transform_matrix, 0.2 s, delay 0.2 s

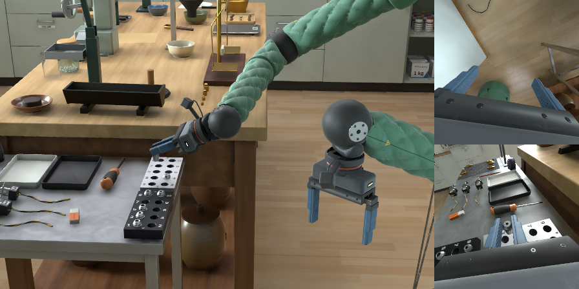R 761 -676 104, 50 -75 -43, -82 -57 3, 20. L 886 -11 175, 0 0 -100, 0 -100 0, 110. Camera 1829 565 797, -67 -63 -39, -69 73 -1
right matrix: 0.263 -0.824 0.501 0.761 -0.336 -0.565 -0.753 -0.676 0.904 0.030 -0.426 0.104; gripper: 0.020
left matrix: 1.000 0.000 -0.002 0.886 0.000 -1.000 0.002 -0.011 -0.002 -0.002 -1.000 0.175; gripper: 0.110

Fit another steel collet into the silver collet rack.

right matrix: 0.202 -0.849 0.488 0.745 -0.323 -0.528 -0.786 -0.690 0.925 0.001 -0.381 0.078; gripper: 0.000
left matrix: 1.000 0.000 -0.002 0.887 0.000 -1.000 0.003 -0.011 -0.002 -0.003 -1.000 0.175
